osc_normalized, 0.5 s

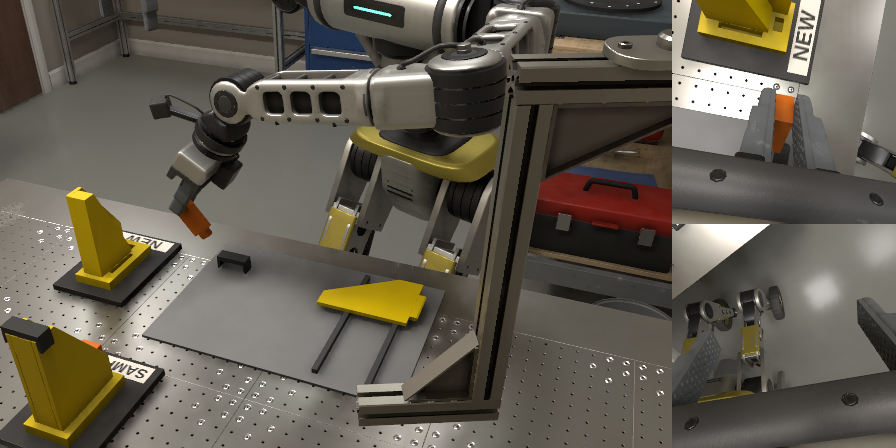R 345 -313 1119, 0 0 -100, 0 -100 0, 110. L 459 -68 919, 17 -50 -85, -94 -34 0, 15. Base. Camera 959 661 1422, -64 -55 -53, -66 75 0

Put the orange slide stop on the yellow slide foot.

[0.000, 0.000, 0.000, 0.000, 0.000, 0.000, -1.00, 0.129, -0.219, 0.012, -0.518, -0.192, 0.004, 1.00, 0.000, 0.000, 0.000]
